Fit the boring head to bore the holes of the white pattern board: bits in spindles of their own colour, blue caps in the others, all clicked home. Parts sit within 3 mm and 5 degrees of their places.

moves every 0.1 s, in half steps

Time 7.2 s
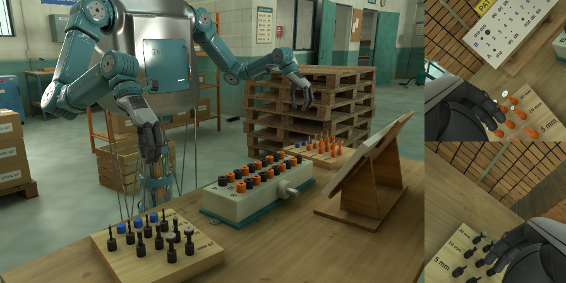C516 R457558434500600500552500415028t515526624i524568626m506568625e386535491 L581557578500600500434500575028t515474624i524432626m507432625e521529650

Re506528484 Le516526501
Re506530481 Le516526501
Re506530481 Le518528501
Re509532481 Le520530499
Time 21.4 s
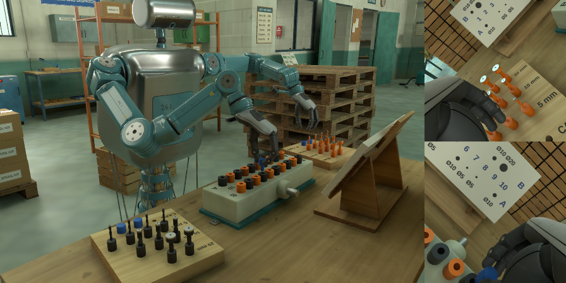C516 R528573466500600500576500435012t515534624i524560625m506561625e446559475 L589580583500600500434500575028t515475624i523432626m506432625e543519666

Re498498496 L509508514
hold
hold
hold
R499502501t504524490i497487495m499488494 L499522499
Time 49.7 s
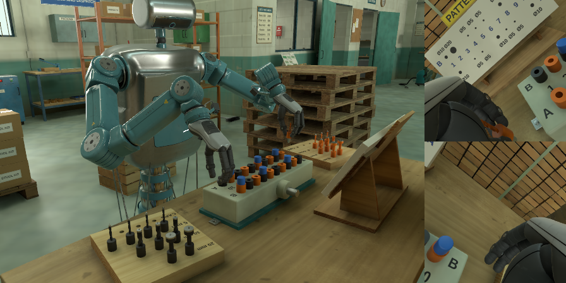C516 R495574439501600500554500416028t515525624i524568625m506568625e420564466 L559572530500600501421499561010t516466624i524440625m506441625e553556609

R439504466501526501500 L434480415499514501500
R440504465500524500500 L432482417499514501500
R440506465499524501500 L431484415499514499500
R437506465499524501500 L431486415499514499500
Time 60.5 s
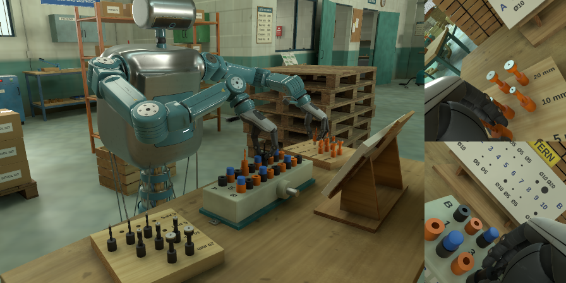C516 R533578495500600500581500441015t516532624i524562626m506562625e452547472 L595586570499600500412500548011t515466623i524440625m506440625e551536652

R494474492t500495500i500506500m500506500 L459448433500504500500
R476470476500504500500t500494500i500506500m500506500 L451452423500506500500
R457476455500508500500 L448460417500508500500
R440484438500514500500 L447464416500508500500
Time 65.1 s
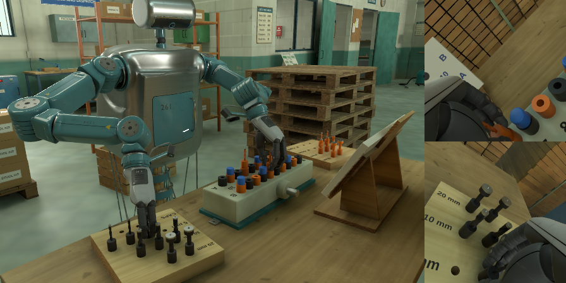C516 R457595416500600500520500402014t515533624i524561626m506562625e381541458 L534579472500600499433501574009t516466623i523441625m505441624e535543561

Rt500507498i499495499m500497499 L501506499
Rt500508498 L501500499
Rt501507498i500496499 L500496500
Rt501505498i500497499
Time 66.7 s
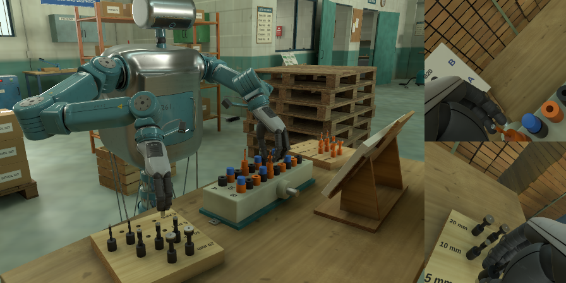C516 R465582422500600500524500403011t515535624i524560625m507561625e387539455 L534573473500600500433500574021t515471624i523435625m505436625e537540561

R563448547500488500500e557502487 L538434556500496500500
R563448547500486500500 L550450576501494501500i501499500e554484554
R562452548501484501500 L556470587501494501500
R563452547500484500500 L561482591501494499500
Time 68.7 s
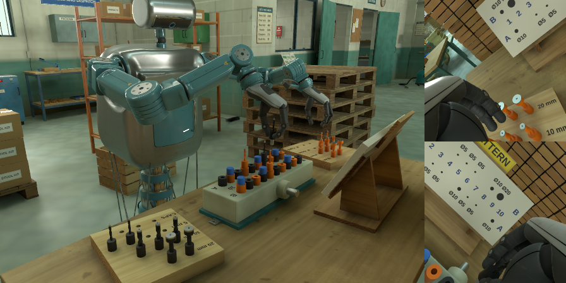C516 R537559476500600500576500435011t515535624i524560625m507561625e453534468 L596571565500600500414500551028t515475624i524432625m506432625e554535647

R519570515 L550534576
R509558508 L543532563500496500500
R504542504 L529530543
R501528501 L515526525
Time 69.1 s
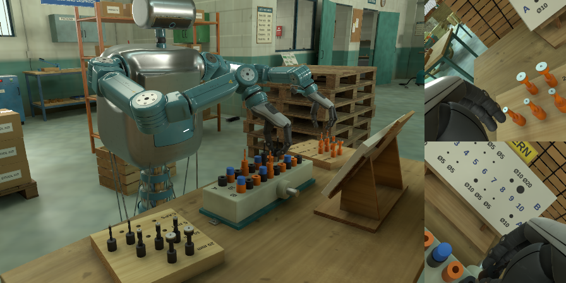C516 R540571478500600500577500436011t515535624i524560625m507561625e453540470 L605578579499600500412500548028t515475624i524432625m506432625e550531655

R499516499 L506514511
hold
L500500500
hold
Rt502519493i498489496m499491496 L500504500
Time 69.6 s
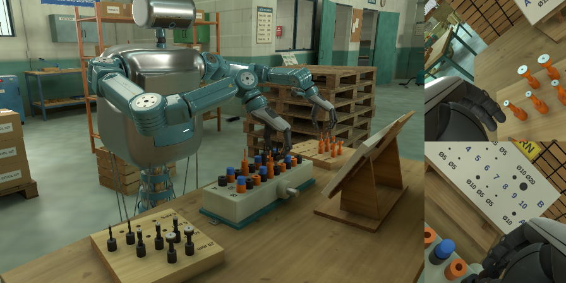C516 R539573478500600500577500436011t515535624i524560625m507561625e453542470 L606580580500600500412500548028t515475624i524432625m506432625e549531656

R499500501501500496500t502525490i498486495m499487495 L500522500
R499504501500500492500t503526489i498486494m499487494 L500542500
R499508501t503527489 L500556500
R500512500i497487495 L500560500
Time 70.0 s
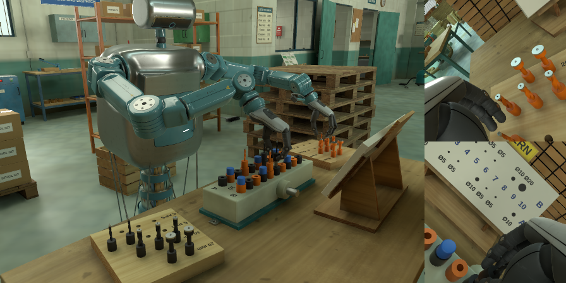C516 R539574478504600500577497436009t515535624i525558625m506560625e451543469 L606588580500600500412500548028t515475624i524432625m506432625e549533656

R500512500 L500552500
R500512500 L500536500e501506496
R500508500 L500518500
hold
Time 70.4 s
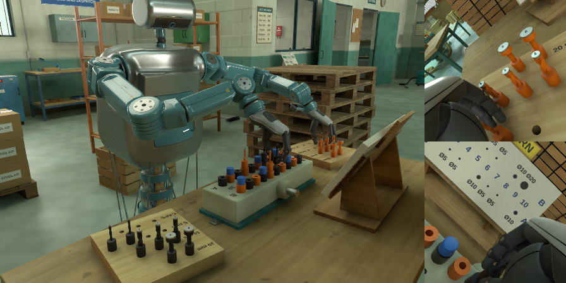C516 R539576478504600500577497436009t515535624i525559625m506560625e451544470 L606596580500600500412500548028t515475624i524432625m506432625e549535655

L500502500
hold
R500506500 Lt500498500i500503500m500502500
R500516500 Lt500496500i500505500m500504500
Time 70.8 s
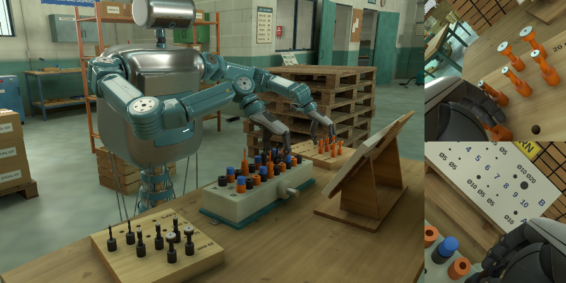C516 R539576478504600500577497436009t515535624i525559625m506560625e451544470 L606596580500600500412500548028t515475624i524432625m506432625e549535655

R500526500e497506500
R500530500e497506500 Lt500497500i500505500m500504500
R500526500 Lt500497500m500504500
R500526500
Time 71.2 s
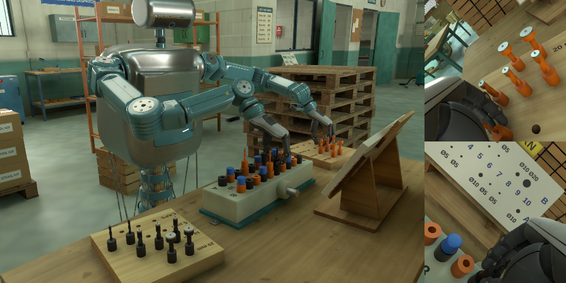C516 R539579478504600500577497436009t514535624i525558625m506560625e450545470 L606596580500600500412500548017t516470624i524438625m506438625e549535655

Lt499497500
R501512499 Lt500494499i499504499m500503499
R501504499 Lt501484495i498509497m500508497
R501500499 Lt503476490i498513495m499511494
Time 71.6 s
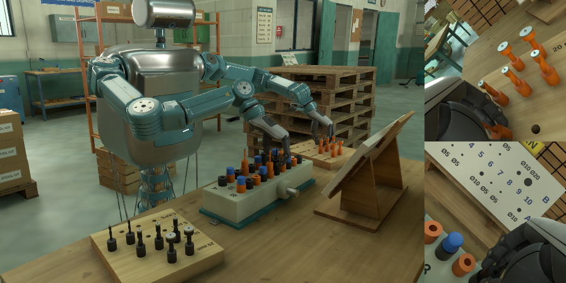C516 R539579478504600500577497436009t514535624i524558625m506560625e450545470 L606596580500600500412500548012t515467624i524440625m506440625e549535655

R500496500 Lt502480492i498511496m499509496
R500496500t505527489m499487494 Lt502482494i498510497
R501496499 Lt502484494i498509497m500507497
Lt502485495m500506498
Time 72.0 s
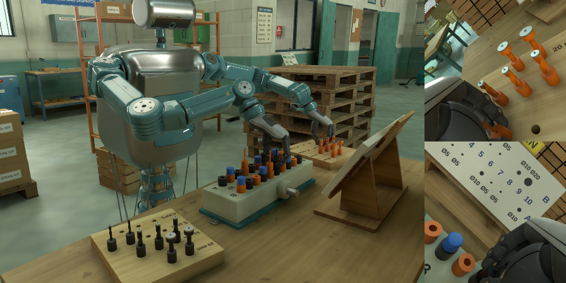C516 R539579478503600500577498436009t515535624i525559625m506560625e451545470 L606596580500600500412500548010t515466623i524441625m506441624e549535655

Lt501488496i499507498m500505498
R500500500 Lt501490497i499506498m500504499
hold
hold
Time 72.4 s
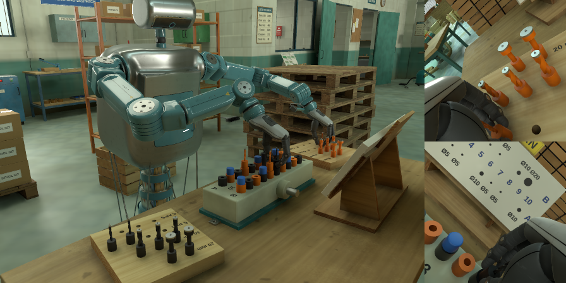C516 R539579478504600500577497436009t515535624i525559625m505560625e450545470 L606596580500600500412500548011t515467624i524441625m506441625e549535655

hold
Rt504523491i497489496m500489495 L500486500
Rt502510497i499495498m500495498 L500470497t502485495i498508497m500506497
Rt500499500i500501500m500501500 L497456492t502484495
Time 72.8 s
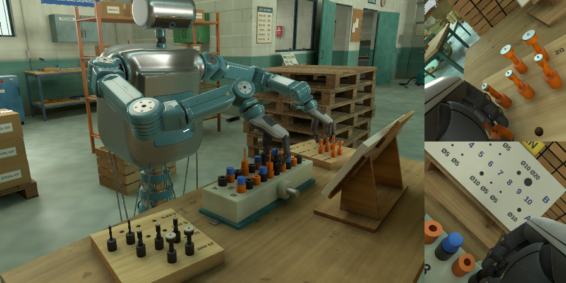C516 R539579478503600500577497436010t515535624i524559625m505560625e450545470 L606593580500600500412500548011t515467624i524441625m506441625e549534655

R500496500t500499500m500501500 L491448486i498509497m500507497
R500480500t500499500i500501500m500502500 L479444467500502500500
R497458497t500499500i500502500m500502500 L466444448500504500500
R484436488500502500500t500496500i500504500m500504500 L459452433500506500500
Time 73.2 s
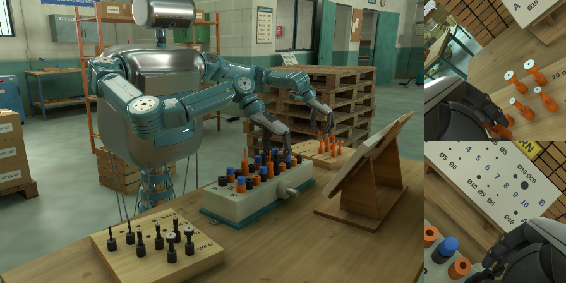C516 R539574478504600500577497436014t514533624i525561625m505563625e451543469 L602582573500600500413500549010t515467624i524441625m506441625e551534653

R469422475500504500500t500492500i500507500m500506500 L456460427500506500500
R450426463501508501500i499506500m501504500 L453466424500506500500
R434440451501510501500t501496500 L451470423500506500500
R424460441500514503500e440482459 L450476422501508501500
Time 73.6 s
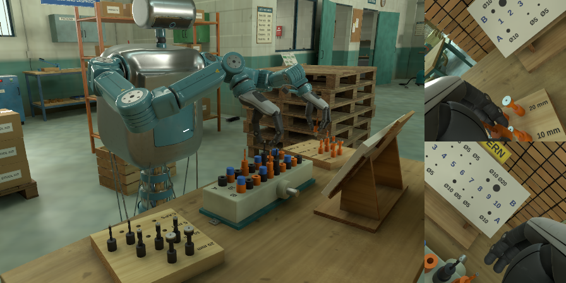C516 R529560471504600500573498432028t514525624i524568625m506568625e445537463 L592574558500600500415500553010t515467624i524441625m506441625e555539641

R419476437500516503500e433488461 L451478420501510501500
R416492437500518503500e426498465 L451480420500510500500
R415502436501520501500e424502471 L450480422500510500500
R415510436501522501500 L450482422500510500500
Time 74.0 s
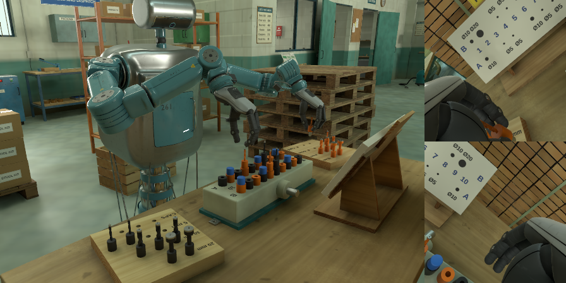C516 R512557458503600500564498423028t515525624i524568625m506568625e430536455 L581570541499600500419499559010t515467624i524441625m506441625e558542625

R415516436499522501500 L451484420500510500500e506500422
R416522437500522503500 L451486420500510500500
R416522437501522501500 L448484420499510499500
R416524437501522501500 L448486420499510499500
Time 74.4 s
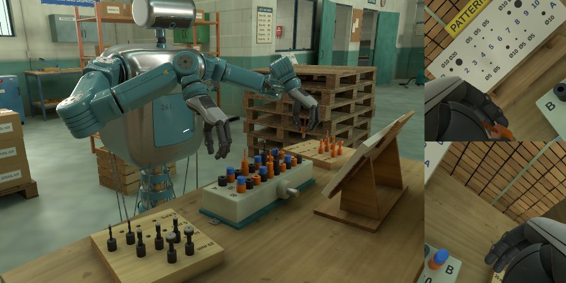C516 R494561444502600500551499414028t515525624i524568625m506568625e412538452 L571566524500600500424500564010t515467624i524441625m506441625e559543609

R416526437500522503500 L448490420500510500500
R418530439500522503500 L451492420500510500500
R418530439499522501500 L449494419499510501500
R418530439499520501500e423484508 L448498420499508501500e477490425
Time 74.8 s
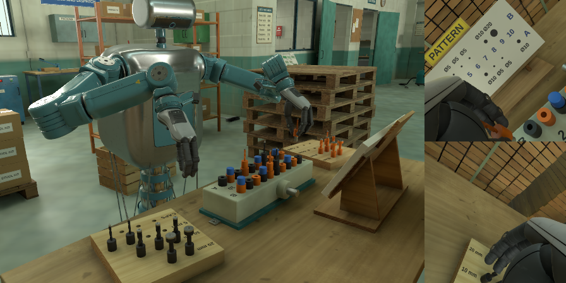C516 R476567431501600500536500407028t515525624i524568625m506568625e395538453 L560565507499600500428499570010t515467624i524441625m506441625e555542591

R418530439500518500500 L448500420499508499500e474488428
R418532439501516501500 L451508420499506499500
R419534440501516501500 L453516424500506500500
R430532447500512500500 L462526441500504500500
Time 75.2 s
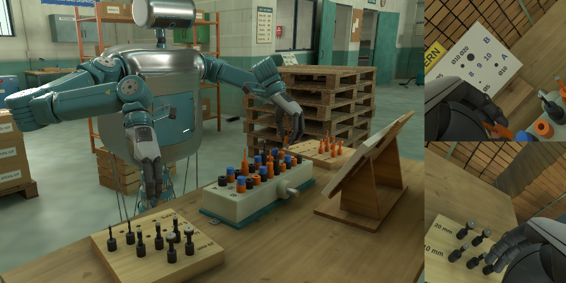C516 R459574418500600500524500403028t515525624i524568625m506568625e381534456 L549566490500600501432499573010t515466624i524441625m506441625e549541576

R443530456500508500500 L471532457499504499500
R460526469499506501500 L485532475
R475522483 L494526489
R488514492 L500516497
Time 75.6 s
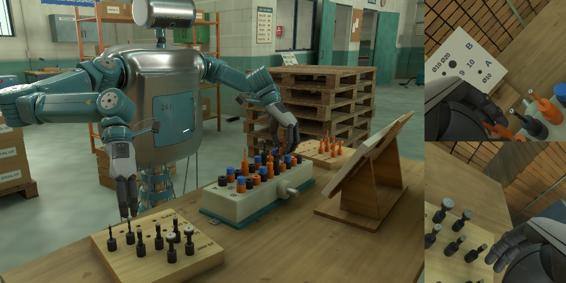C516 R449579411500600500520500402028t515525624i524568625m506568625e374532458 L545572484500600500433500574010t515466624i524441625m506441625e545543571

L500504500499500501500
hold
hold
R501522501 L499504501t501481493i498511496m500509496
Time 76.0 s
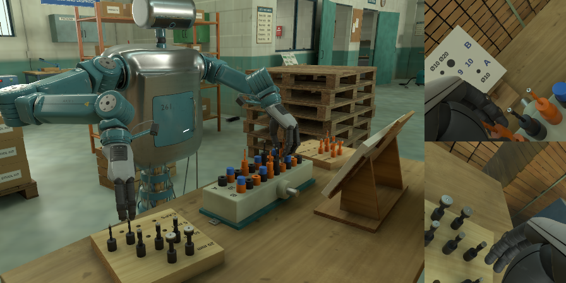C516 R449580410500600500520500402028t515525624i524568625m506568625e374532458 L545573484500600500433500574010t515466624i524441625m506441625e545543572

R503544500 L499506501t502475490i498514495m499512494
R503558500 L500510500t503474489
R500558500 L500512500t503473489i497514495m499513494
R499550501 L500514500
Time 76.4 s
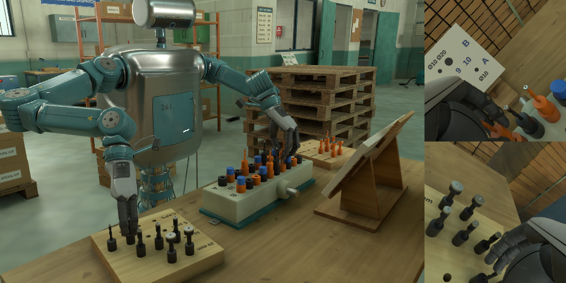C516 R449591410499600500520500402028t515525624i524568625m506568625e375535459 L545575484500600500433500574009t515465623i525442625m505441625e544545572

R500536500 L500514500t503474489
R500518500 Li497515494
R500508500
hold
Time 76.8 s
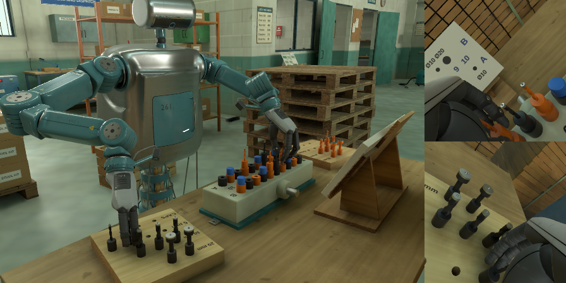C516 R449595411500600500520500402028t515525624i524568625m506568625e375537459 L545576484500600499433500574008t515465623i525442625m505441625e544545572

R500500500
Rt500504500i500497500m500498500 L501506501
R499498499t500506500i500495500m500495500 L501516501
Ri500495500 L500526500
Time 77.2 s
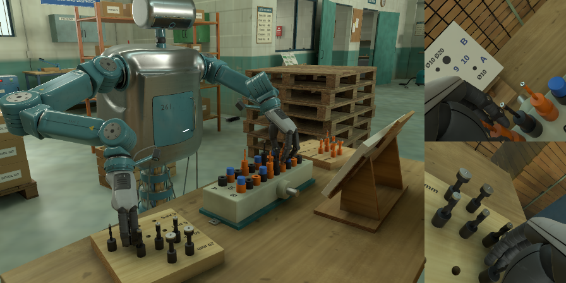C516 R449595411500600500520500402023t515528624i524566625m506566625e375537459 L545577484500600499433500574008t515465623i525442625m505441625e544546572

R500500497t500505500i500495500m500495500 L500528500
Rt500503499i500498499m500499499 L501528501
Rt501512496i499494498m500494498 L501528501
Rt502520493i498490497m499491496
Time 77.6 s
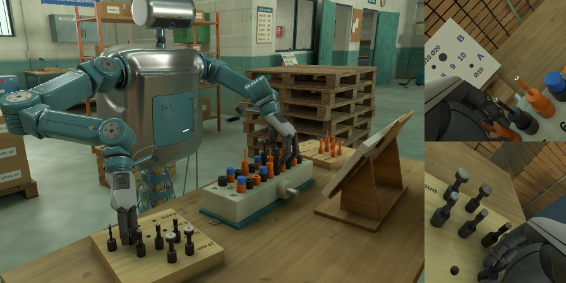C516 R449595410500600500520500402013t515534624i524562625m506562624e375537459 L545579484500600499433501574008t514466623i525443625m505442624e544547573

Rt502520493i498489497m499490497 L501512501
Rt502520492m499491496 L501506501
Rt502518493 L503500500
Rt502517494i499491497m500493497 L503496500
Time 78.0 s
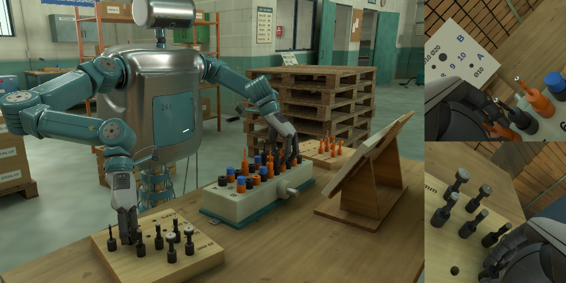C516 R449595410500600500520500402010t515535623i523561625m505560624e375537459 L545579484500600499433500574008t514466623i525443625m505442625e544547573

hold
Rt501515495i499492497m501494498
Rt501513496i499494498m500495498
Rt501511497m500496498
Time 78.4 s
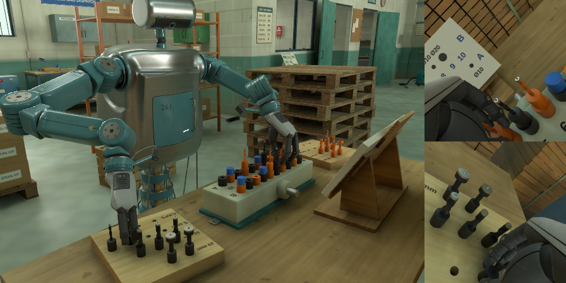C516 R449595410500600500520500402011t515534624i524560625m506560625e375537459 L545579484500600500433500574008t514466623i525443625m505442625e544547573

R500500500t501512496 Lt503480492i497510496m500510495
R500492500 Lt501493498i499503499m500503499
R500482500m500495498 Lt500501500i500499500m500499500
R503472503 Lt500501500i500499500
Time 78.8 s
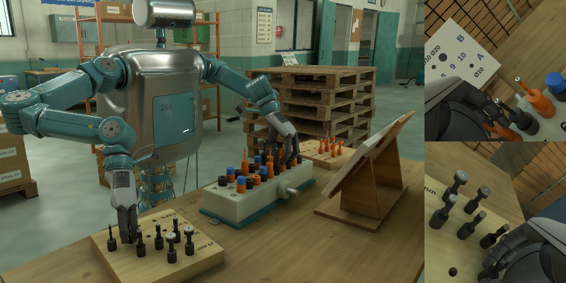C516 R449594410500600500520500402011t515534624i524560625m506560624e375536459 L545579484500600500433500574011t514468624i525442625m504441625e544547573

R506470505 L501494501t500501500i500498500m500498500
R515472513500498500500 L501480501t500501500i500498500m500497500e506482497
R527474524500496500500 L502462504t500505500i500493500m500494500
R537472536500492500500t501515495i498493497m500493497 L509442514t500507500i499491500m501493500
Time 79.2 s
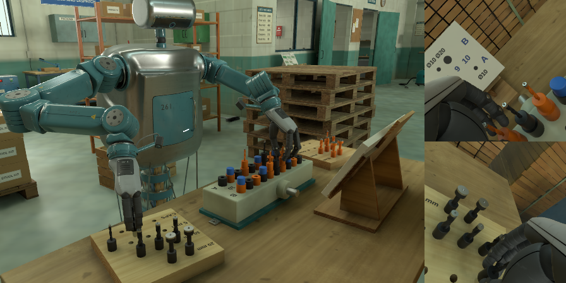C516 R451588412500600500521500402011t515534624i524560625m506560624e376535458 L545576484500600500433500574016t514469624i525439625m505438625e545544572

R545470543500490500500 L520430529t501505500i499493500
R549470547501490499500t502516495i499492498 L535432551i499497500m501497500
R548472549500488500500e529504489 L547448570
R548472549500486500500 L553466581
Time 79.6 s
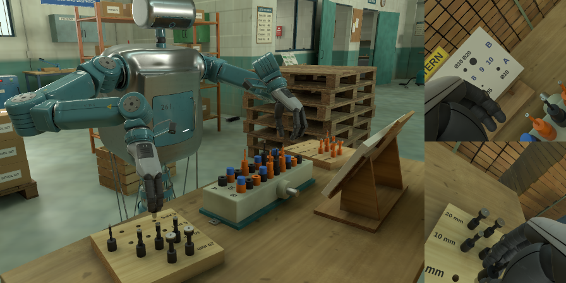C516 R462581423500600500529500404011t515535624i524561625m507560624e381537456 L552561494500600499433500574028t515475624i524432625m506432625e551539580

R549472547501486501500 L556482587m501500500
R550474549501484501500 L558492588e532498586
R550474549500484500500 L561500588e527498589
R549476550500484500500 L561506588e520500591
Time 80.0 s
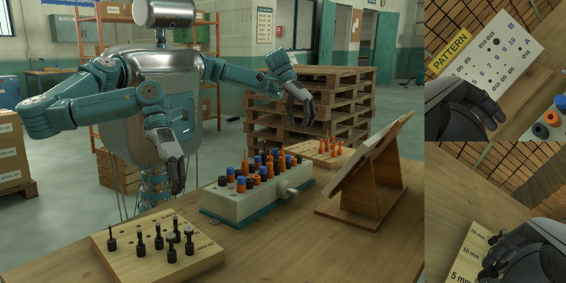C516 R472576433500600500539500408011t515535624i524560625m507560625e390539454 L564559513500600499433500574028t515475624i524432625m507432625e558539598

R550476549500482500500 L558510588
R550476549500482500500 L558512588
R550478549501482499500 L558512588
R551480551501482499500 L561512588
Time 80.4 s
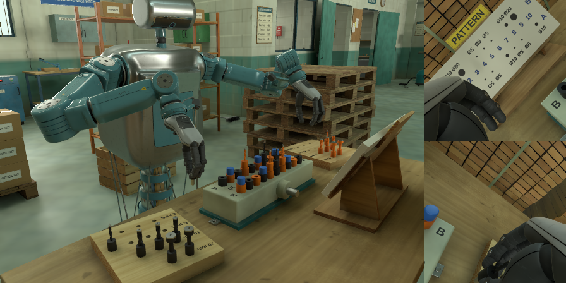C516 R483571443500600500551500414011t515535624i524560625m507560625e400540453 L577561531500600499433500574028t515475624i524432625m507432625e560540618

R551480551500482500500 L561514588
R552482550500484500500 L559516586
R552484550500484500500i498491497m499492497 L558518588
R552488550500484500500e557498503 L558520588
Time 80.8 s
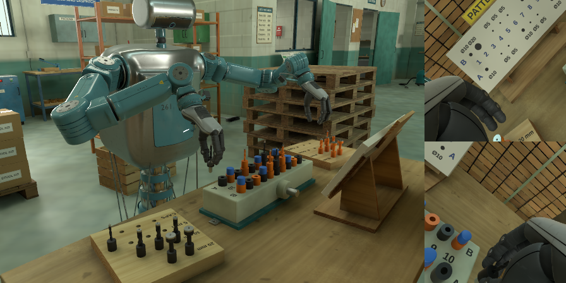C516 R494567454500600500561500421011t515535624i524560625m506560625e412542453 L589564550500600500433500574028t515475624i524432625m507432625e557538636

R551490551500484500500e557496506 L559522586
R552494550500486500500e557500509 L558524585
R552500550500488500500e556504513 L558528585
R547510546501490499500 L556532584
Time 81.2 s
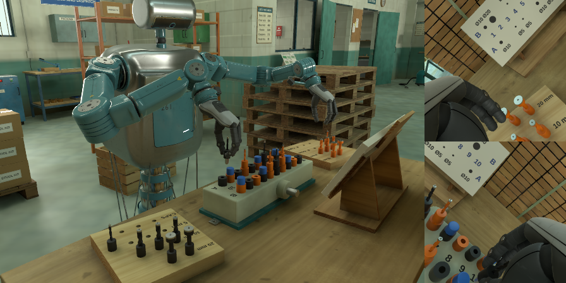C516 R503566464500600500568500427010t515535624i524560625m506560625e424541455 L600569566500600500433500574028t515475624i524432625m507432625e553534650

R539518538501492499500 L555534582
R527524527 L547534573
R516526518500498500500 L540534558
R509524508 L526530540
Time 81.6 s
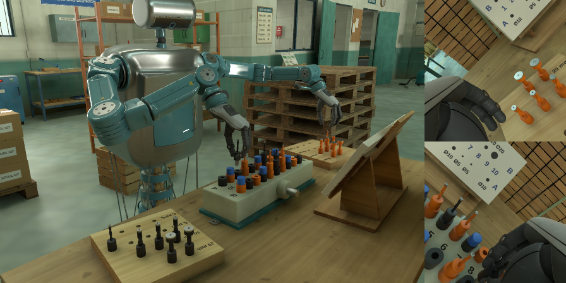C516 R511571471500600500572500430010t515535624i524560625m506560625e430544458 L612577583500600499433500574029t515475624i524432625m507432625e549531656

R503518503 L514524523
R500510500 L505514510
L501504501501502499500
hold
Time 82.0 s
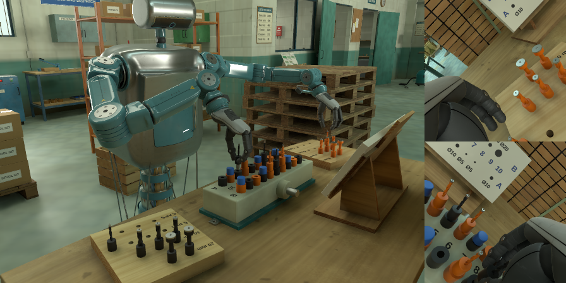C516 R511573472500600500572500430010t515535624i524560625m506560625e430546459 L614580587500600500434500575029t515475624i524432625m507432625e549531657

hold
R500502500t502518493i498489496m500491495 L499522499
R497506500t503525490i497486495m500488494 L500544497
R499510499t503526489i497486494m500487494 L501560499
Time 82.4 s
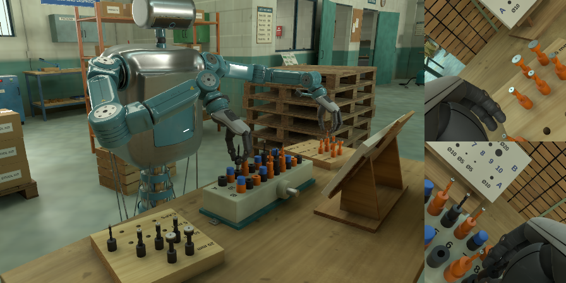C516 R511573472500600500572500430010t515535624i524560625m506560624e429546459 L614583586500600500434500575029t515475624i524432625m507432625e549532657

R500510500t502520493i498489496m499490496 L500558500e503510494
R500512500t502518494 L499550501e501510496
R500512500 L500536500500500500500e500512494
R500508500t502519493 L500520500
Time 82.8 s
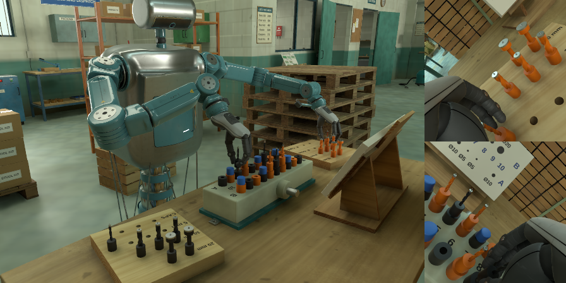C516 R511576472500600500572500430010t515534624i524559625m506559624e429547459 L614595586500600500434500575029t515475624i524432625m507432625e549535655

Rt503522491i497489496m500490495 L500506500
Rt503525490i497487495m500488494
R500506500t503527488i497486494m500487493
R500508500 Lt500498500i500503500m500502500
